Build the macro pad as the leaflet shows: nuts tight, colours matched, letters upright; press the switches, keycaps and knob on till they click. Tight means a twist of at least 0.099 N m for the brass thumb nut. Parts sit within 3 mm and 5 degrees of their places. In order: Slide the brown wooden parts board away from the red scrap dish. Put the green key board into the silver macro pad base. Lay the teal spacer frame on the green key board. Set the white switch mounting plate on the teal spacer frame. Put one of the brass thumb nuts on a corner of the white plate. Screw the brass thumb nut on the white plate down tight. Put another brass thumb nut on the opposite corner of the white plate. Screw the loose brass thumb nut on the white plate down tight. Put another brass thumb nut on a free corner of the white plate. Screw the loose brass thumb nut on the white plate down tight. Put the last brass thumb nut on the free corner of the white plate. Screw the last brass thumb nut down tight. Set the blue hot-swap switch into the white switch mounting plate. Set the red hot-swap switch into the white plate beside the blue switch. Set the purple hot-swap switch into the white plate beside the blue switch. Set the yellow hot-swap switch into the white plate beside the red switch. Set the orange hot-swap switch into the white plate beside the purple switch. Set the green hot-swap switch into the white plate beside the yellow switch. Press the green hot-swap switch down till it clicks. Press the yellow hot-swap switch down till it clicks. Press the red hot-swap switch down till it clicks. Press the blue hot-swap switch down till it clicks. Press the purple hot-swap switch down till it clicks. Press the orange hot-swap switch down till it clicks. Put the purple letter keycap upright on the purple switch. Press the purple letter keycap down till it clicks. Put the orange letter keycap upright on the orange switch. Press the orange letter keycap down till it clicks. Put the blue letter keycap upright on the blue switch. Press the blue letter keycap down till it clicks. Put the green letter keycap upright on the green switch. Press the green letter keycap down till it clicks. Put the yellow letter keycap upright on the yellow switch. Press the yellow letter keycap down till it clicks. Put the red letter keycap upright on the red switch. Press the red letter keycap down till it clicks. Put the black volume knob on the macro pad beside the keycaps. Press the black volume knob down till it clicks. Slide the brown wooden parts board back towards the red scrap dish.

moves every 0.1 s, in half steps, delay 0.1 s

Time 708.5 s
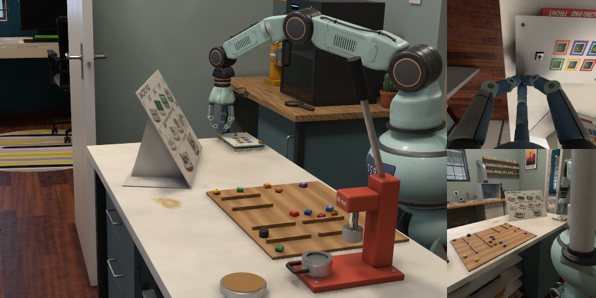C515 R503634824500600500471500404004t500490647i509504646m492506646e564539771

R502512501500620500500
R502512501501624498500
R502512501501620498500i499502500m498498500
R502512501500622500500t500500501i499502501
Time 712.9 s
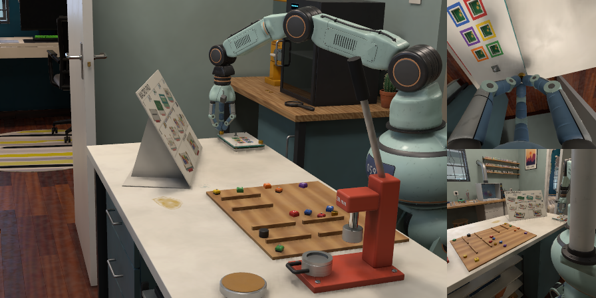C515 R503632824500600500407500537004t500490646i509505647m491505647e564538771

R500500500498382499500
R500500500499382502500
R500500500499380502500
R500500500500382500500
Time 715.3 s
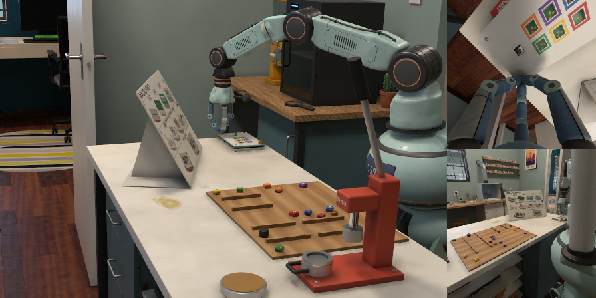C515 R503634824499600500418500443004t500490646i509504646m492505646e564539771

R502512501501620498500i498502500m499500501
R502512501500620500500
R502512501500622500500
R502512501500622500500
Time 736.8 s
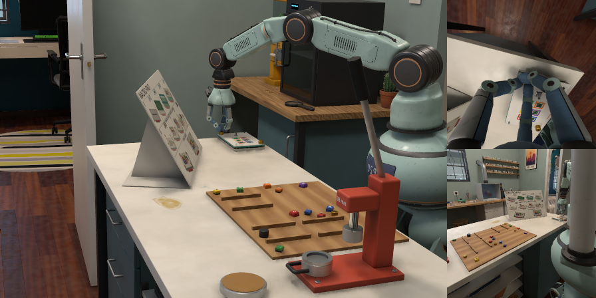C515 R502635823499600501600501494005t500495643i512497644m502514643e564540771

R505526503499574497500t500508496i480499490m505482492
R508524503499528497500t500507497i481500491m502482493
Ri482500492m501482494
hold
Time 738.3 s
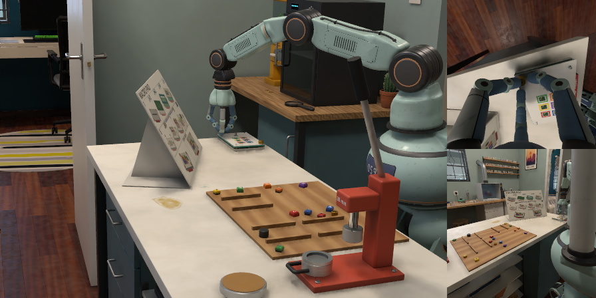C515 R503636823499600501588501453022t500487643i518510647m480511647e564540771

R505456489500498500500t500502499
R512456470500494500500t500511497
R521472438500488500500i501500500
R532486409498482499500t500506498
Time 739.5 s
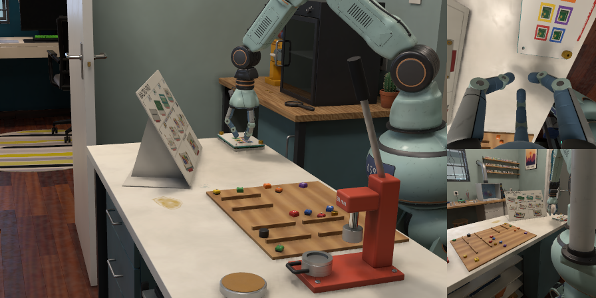C515 R521627773499600500600501496028t500478647i519511647m481511646e571500742

R543498382498458499500
R542498380498458499500
R543500378498456499500
R541500381498456499500
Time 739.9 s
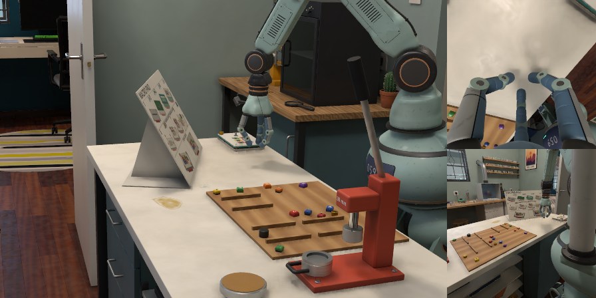C515 R530627746500600501596500527028t500478647i519511647m481511646e576492728

R544500381498454499500
R544498381498454499500
R542498380498454499500
R541500381498456499500
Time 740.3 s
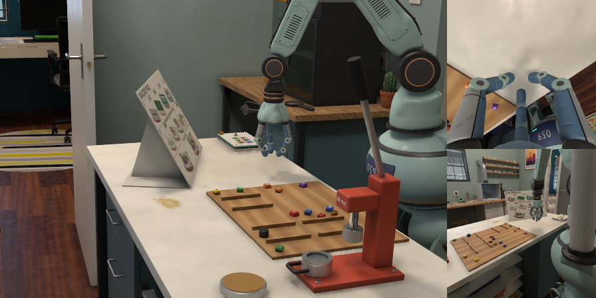C515 R540627720500600501582499558028t500478647i519511647m481511646e581487715

R541500381498456499500
R540500383497454498500
R541500381497454498500
R542500380498456499500
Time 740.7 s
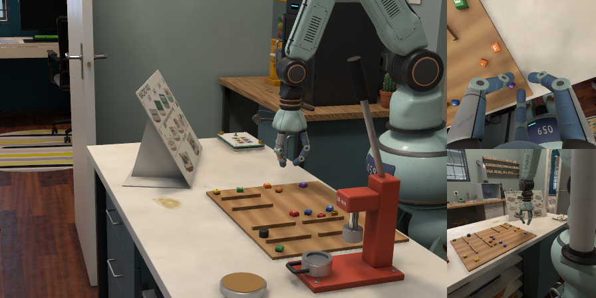C515 R549626694500600501557499582028t500478647i519511647m481511646e585485702

R540498378497456501500
R539498380497458501500
R541500381498460499500
R540500378498460499500
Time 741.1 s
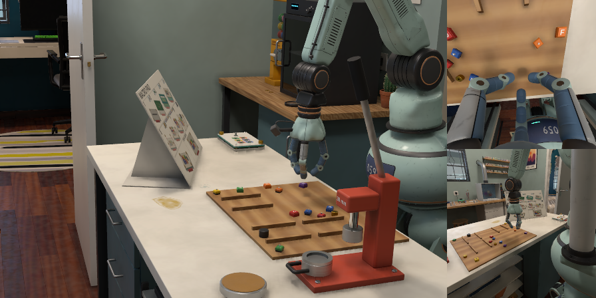C515 R558626668499600501527499596028t500478647i519511647m481511646e590485690

R540500378498460499500
R540500378498462499500
R539500380498464499500
R539500377497466498500
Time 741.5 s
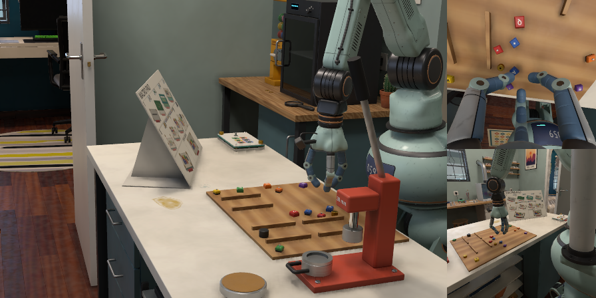C515 R568626642499600501497499600028t500478647i519511647m481511646e594488677

R541500377498468499500
R540500383498472499500
R537500388498474499500
R533504397498478499500
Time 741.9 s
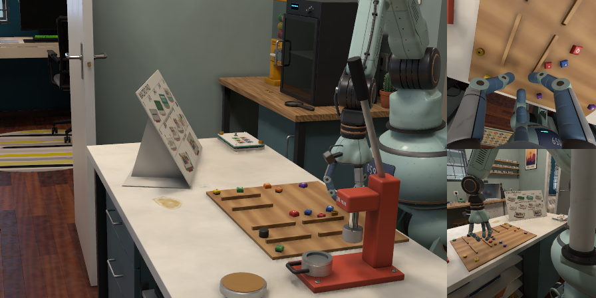C515 R577626616499600501473499596028t500478647i519511647m481511646e599494664

R527516417498484499500
R521528442498488499500
R512532467498492499500
R503530488
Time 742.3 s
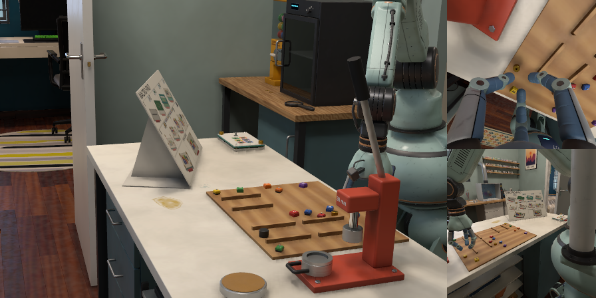C515 R583629598500600501460499592028t500478647i519511647m481511646e602502653

R499520497
hold
hold
hold
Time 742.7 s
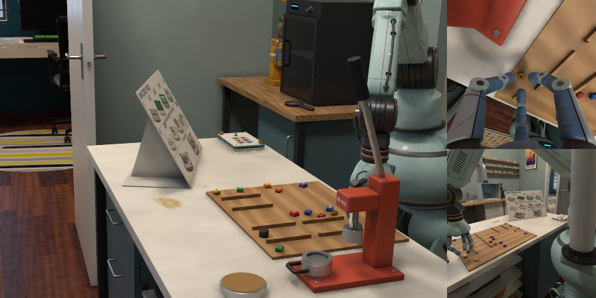C515 R583633597500600500459500591028t500478647i519511647m481511646e601505651

hold
R500510500
R500522500
R500524500
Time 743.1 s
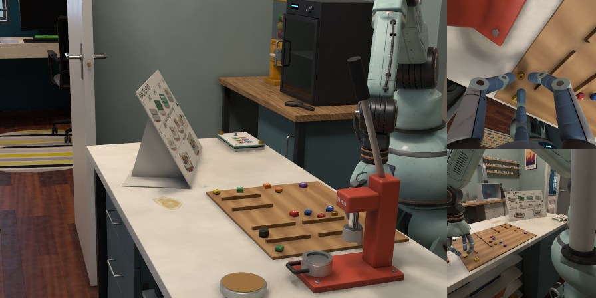C515 R584635597500600500459500591028t500478647i519511647m481511646e601505651

R500522500
R500516500
R500510500
R500506500
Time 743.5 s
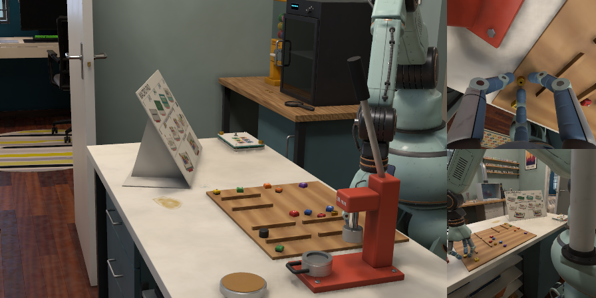C515 R584639597500600500459500591028t500478647i519511647m481511646e600508649

hold
hold
Rt500505500i495497500m504498500
hold
Rt500505500m504498500
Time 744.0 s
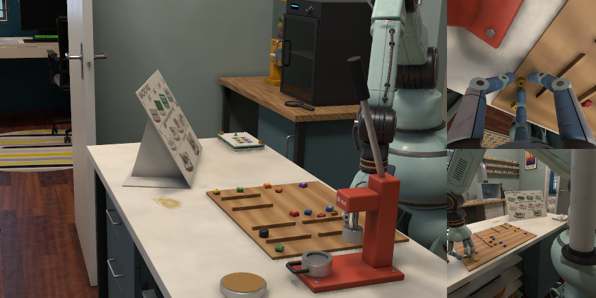C515 R583639597500600500459500591027t500479647i518510647m481510646e600509648

Rt500505500i495497500m504498500
Rt500505500i495497500m504498500
Rt500505500i495497500m504498500
Rt500501500i499499499m504498500
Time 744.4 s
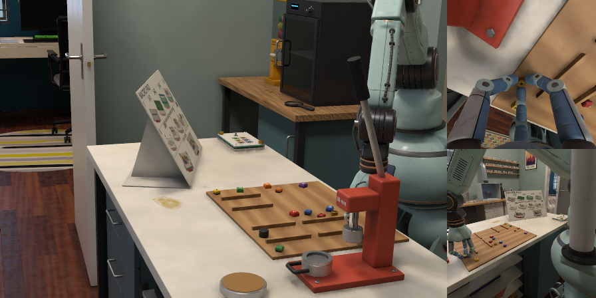C515 R584639597500600500459500591014t500485647i512507647m486508647e600508648

Rt500503498i495497497m503498498
Rt500506497i491495495m507496496
Rt500509495i487493493m511494493
hold
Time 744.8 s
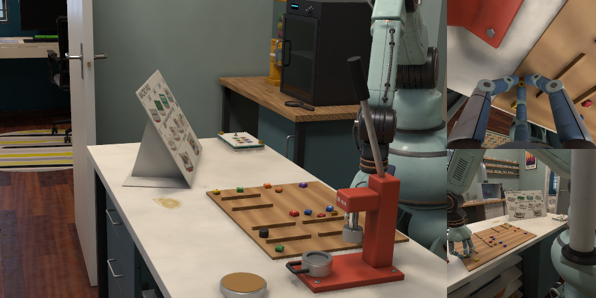C515 R584639597500600500459500591012t500486647i512506647m487507646e600508648

Ri489494494
Rm510495495
hold
hold
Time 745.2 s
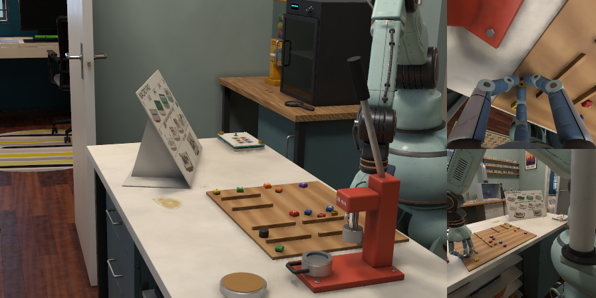C515 R584639597500600500459500591010t500487646i511506647m488507646e600509648

R500494500
R500484500500498500500
R501468503
R497456512500496500500
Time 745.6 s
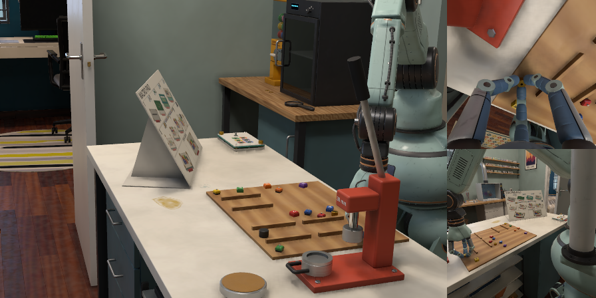C515 R583638597500600500459500591010t500487646i511506647m488507646e600508649

R490452541500488500500
R481460574500480500500
R474476600500474500500
R471492612501470498500
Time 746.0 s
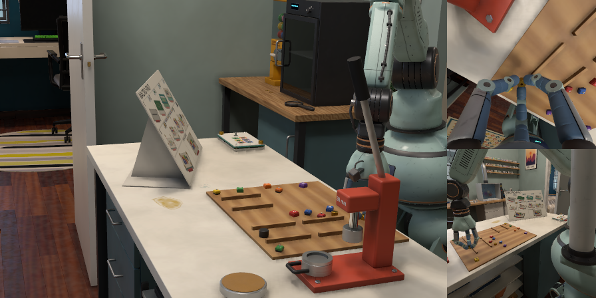C515 R581628605500600500451500587010t500487646i511506647m488507646e601498658

R469498618503464499500
R472498618502462501500
R471498619500458500500
R471498619501456498500
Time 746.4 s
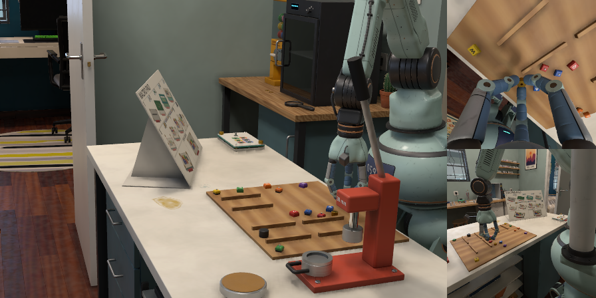C515 R575627630500600500430500572010t500487646i511506647m488507646e597490670

R470500616503454499500
R470500616502452501500
R470500616500452500500
R470498616500450500500
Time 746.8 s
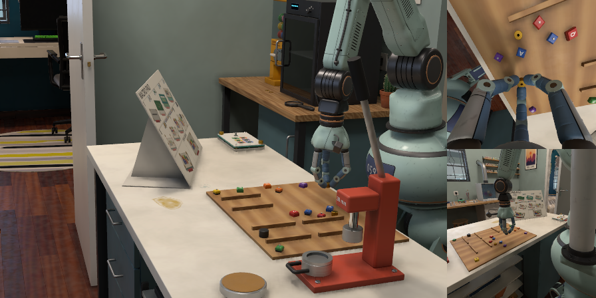C515 R568627656500600499410500544010t500487646i511506647m488507646e593486684

R470498616503448499500
R470498616503446499500
R470500616502444501500
R469500615502444501500
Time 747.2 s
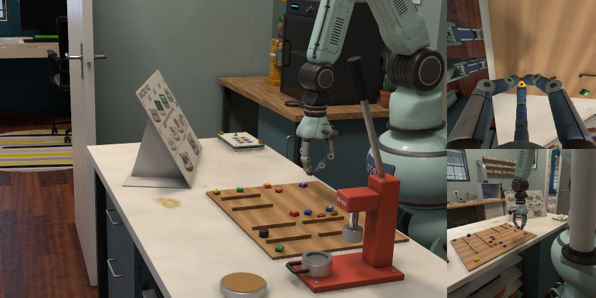C515 R562627682501600499400501506010t500487646i511506647m488507646e590483697

R469498618502444501500
R468498620502442501500t500507497i488494493m510493494
R468500620502442501500
R469500618503442499500
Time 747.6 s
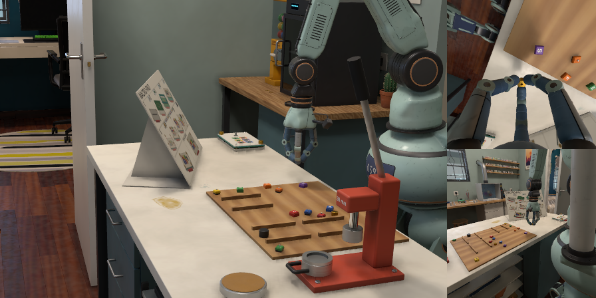C515 R555626708500600499407499464010t500487646i511506647m488507646e587483709

R467500617503442499500
R468500620502442501500
R469500618502446501500
R468500620503446499500
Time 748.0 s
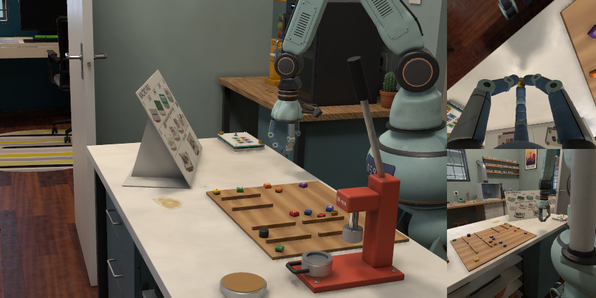C515 R549626733500600499430499429010t500487646i511506646m487506646e584485722

R466500619503446499500i489494494m510495494
R465500620502446501500
R467500617502448501500
R466500619502448501500
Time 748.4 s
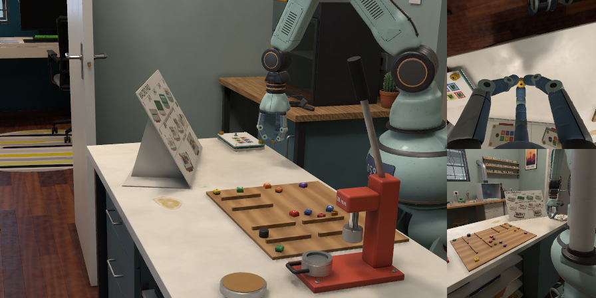C515 R542626759500600499464499407010t500487646i511506646m487506646e581489735

R467500617502452501500
R467500621502454501500
R468498620503456499500
R469498618503458499500
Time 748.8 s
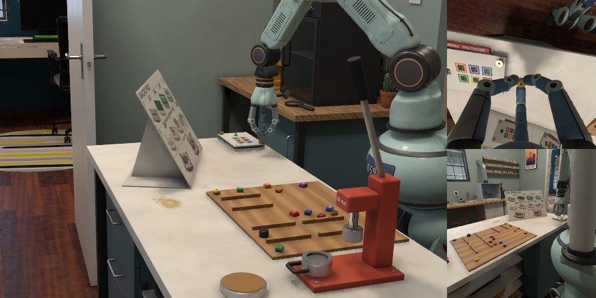C515 R535626785500600499500499400010t500487646i511506646m487506645e578497749

R467500617500460500500
R467500617500464500500
R471500608502470501500t500508496m510496495
R477502595502476501500
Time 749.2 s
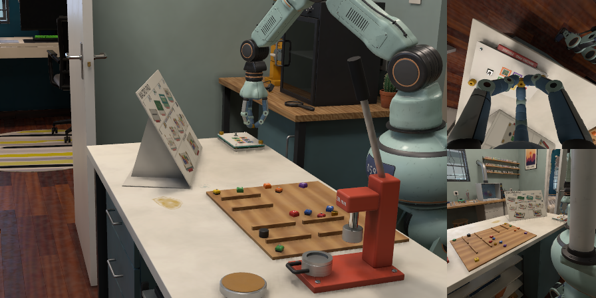C515 R529626811501600499530499405010t500487646i511506646m487506645e575509763

R481510578502480501500
R484518559502486501500
R490524538502490501500
R494526517
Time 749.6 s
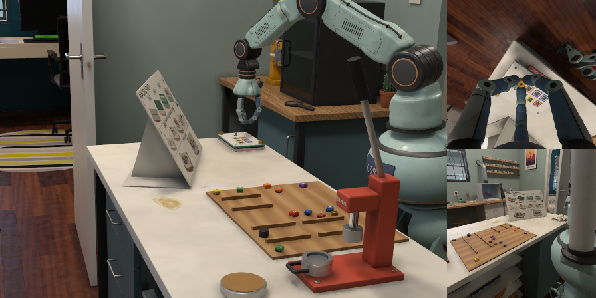C515 R524628828501600499544499410010t500487646i511506646m488507646e574521772

R498516503
hold
hold
hold
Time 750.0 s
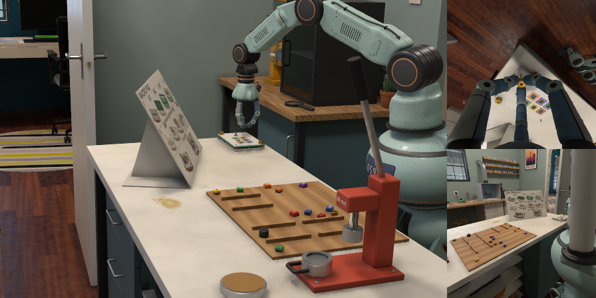C515 R524631831501600500546500411010t500487646i511506646m488507646e573525774

hold
R500508500500498500500
R499516502
R499516502
R500512500
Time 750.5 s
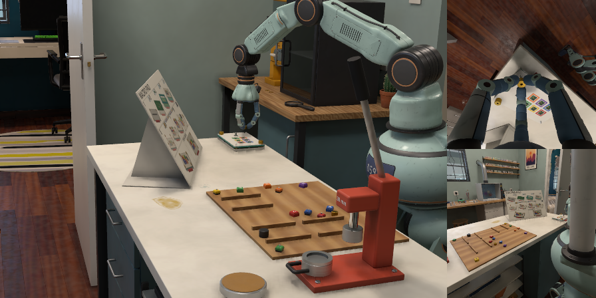C515 R524633831500600500547500412010t500487646i511506646m488507646e573526775

R501510498
R500508500
R500508500
R500506500500508500500
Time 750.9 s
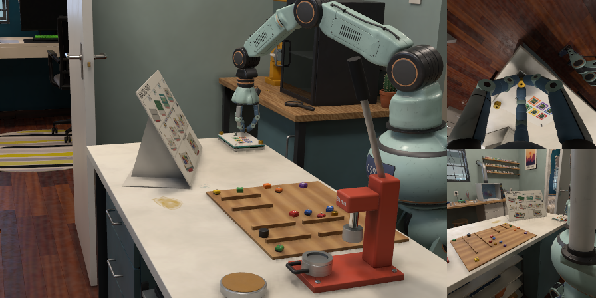C515 R524635831500600500547500412010t500487646i511506646m488507646e572527775

R500502500502548501500
R500502500502594501500
R500502500500616500500
R500502500500620500500m508492495
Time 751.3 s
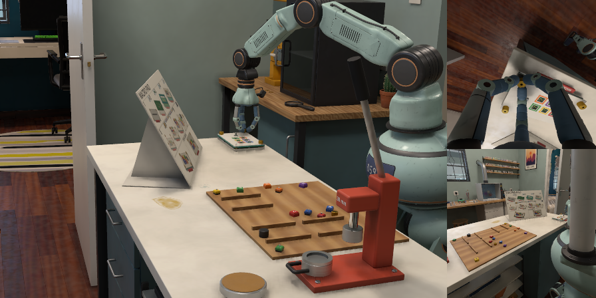C515 R524636831500600501513501401010t500487646i511505646m489508645e572527775

R498502499500618500500
R498502499500622500500
R500502500500620500500
R499502502500620500500i488497494
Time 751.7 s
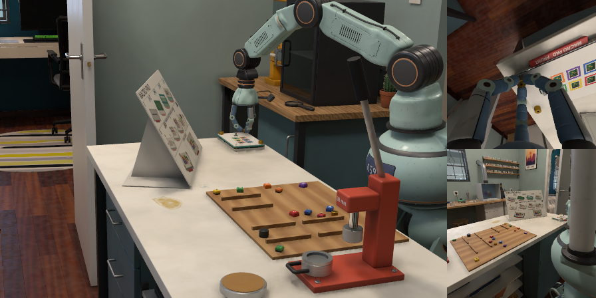C515 R524636831500600500431500428010t500487646i511504646m488508645e572527775

R499502502501618498500
R499502502501618498500
R499502502500618500500
R499502502502620501500i487498494m508492495
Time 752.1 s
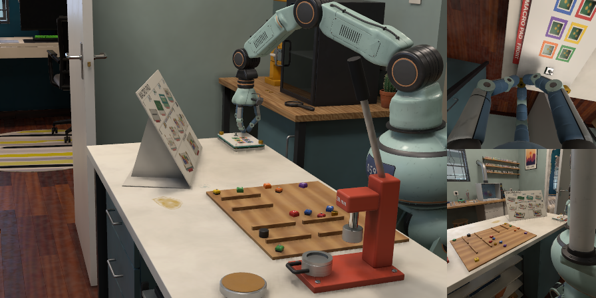C515 R523636831500600500400500510010t500487646i511505646m488507645e572528775

R499502502502618501500
R500500500500620500500
R502502501500622500500
R502502501501620498500
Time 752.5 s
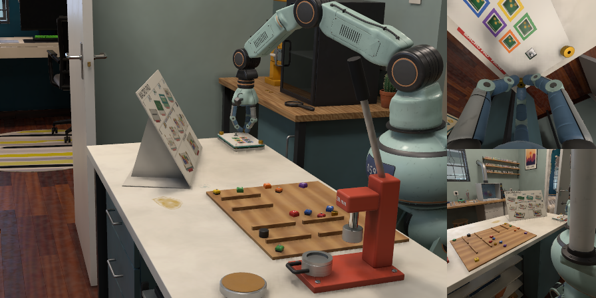C515 R523636830500600500445500584010t500487646i511505646m488507646e572527775

R502500501501622498500
R502502501500618500500
R502502501500618500500
R502502501500620500500
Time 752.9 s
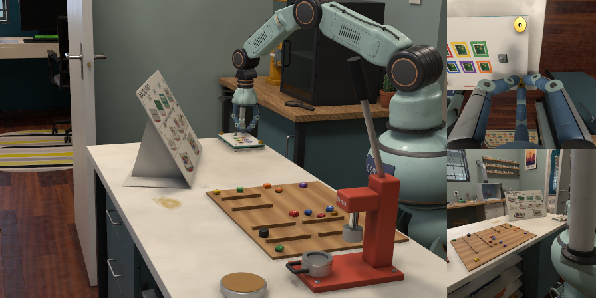C515 R523636831500600500532500595010t500487646i511505646m488507646e572528775

R503502499500620500500
R501502498501618498500
R501502498501622498500
R501502498501622498500
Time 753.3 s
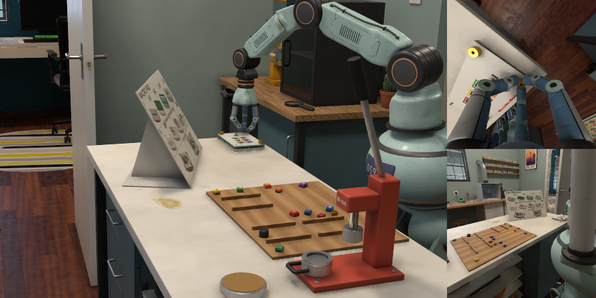C515 R523636831500600500594500535010t500487646i511505646m488507646e572528775

R501502498500620500500
R501502498502612501500
R499500497501568498500
R498500499500526500500i488498495m509491495
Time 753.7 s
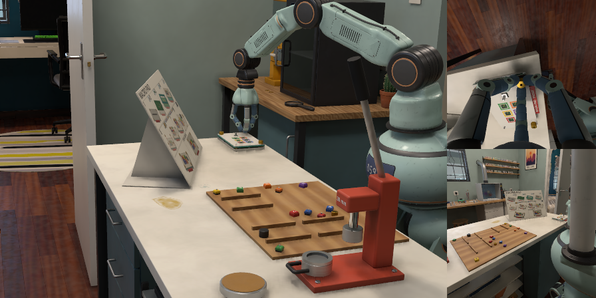C515 R524636831499600500586501450010t500487646i510505646m487507646e573527775

R498502499
hold
hold
Rt500504498i494499497m505496497
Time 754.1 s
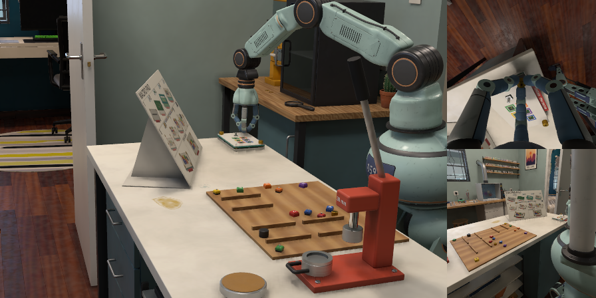C515 R524636831499600500580501440010t500487646i510506646m487506646e573527775

Rt500501500i500499500m500501500
Rt500498500i502501500m498501500
Rt500496500i503502500m496502500
hold
Rm499501500
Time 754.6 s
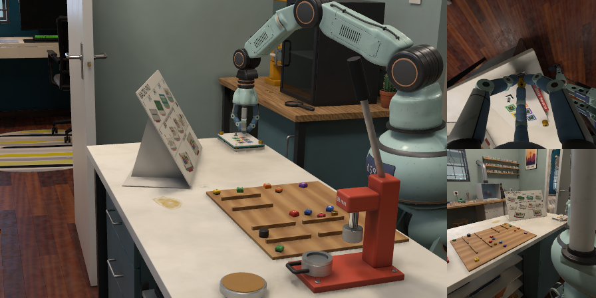C515 R523636831500600500580500440015t500485646i513507647m485508646e572527775

hold
Rt500499500i502501500
R500492500
R500478500t500499500i502501500m500501500
